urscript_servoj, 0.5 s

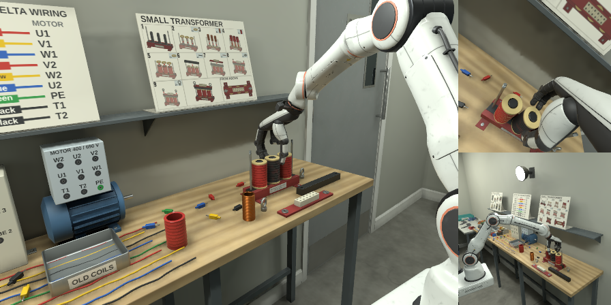R joints 19 30 84 17 42 -56, 758 -157 984, -1 0 -100, 99 14 -1, 67, tips 22 21 177, 34 110 178, 9 108 179, -14 57 94, -30 55 85. Torso joints 496. Camera -58 477 1300, 84 -47 -27, -49 -87 -4
servoj([0.3343, 0.5212, 1.4584, 0.2953, 0.7394, -0.9848])
rq_move(130)
set_thumb([0.022, 0.021, 0.177])
set_index([0.034, 0.110, 0.178])
set_middle([0.009, 0.108, 0.179])
set_ring([-0.014, 0.057, 0.094])
set_little([-0.030, 0.055, 0.085])
set_torso([0.496])

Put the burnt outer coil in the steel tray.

servoj([0.3343, 0.5363, 1.4852, 0.3372, 0.6944, -1.0076])
rq_move(166)
set_thumb([0.021, 0.030, 0.177])
set_index([0.034, 0.099, 0.178])
set_middle([0.009, 0.096, 0.179])
